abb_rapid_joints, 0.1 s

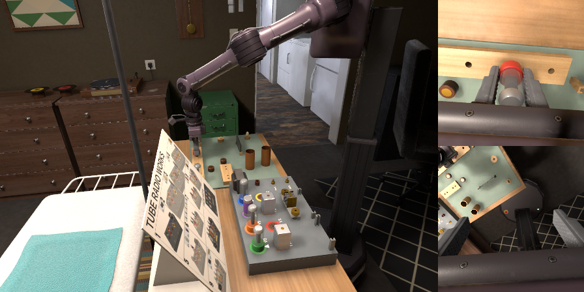R joints 149 -12 -117 70 -78 67 164, 437 88 574, 0 0 -100, 0 -100 0, 110. L joints 65 43 -95 58 -62 -4 133, 531 358 52, 0 0 -100, 47 -88 0, 30. Torso joints 933. Base. Camera 41 1250 595, 35 -81 -46, -93 -38 -5
T_ROB_R: MoveAbsJ [149.3,-11.5,-117.2,70.5,-77.5,67.2,164.5], vmax, fine, tool0;
T_ROB_R: g_MoveTo 110.0;
T_ROB_L: MoveAbsJ [65.4,42.7,-95.5,57.8,-61.6,-4.0,133.1], vmax, fine, tool0;
T_ROB_L: g_MoveTo 30.2;
Set_torso [933.2];
Set_base [0.0,0.0,0.0];

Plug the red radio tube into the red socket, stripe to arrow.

T_ROB_R: MoveAbsJ [149.2,-11.4,-117.0,70.7,-77.5,66.9,164.7], vmax, fine, tool0;
T_ROB_L: MoveAbsJ [69.8,46.9,-96.1,65.2,-65.3,-4.2,136.3], vmax, fine, tool0;
T_ROB_L: g_MoveTo 0.3;
Set_base [-0.1,-0.1,0.0];
